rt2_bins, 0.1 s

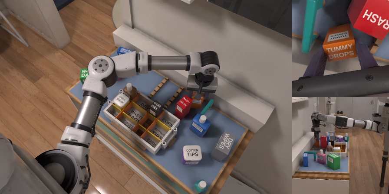R 814 -106 99, 0 0 -100, -52 86 0, 50. Base. Camera 319 -255 908, 38 34 -86, 64 -77 -3

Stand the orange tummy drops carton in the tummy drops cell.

0 128 128 143 128 128 128 149 128 128 128
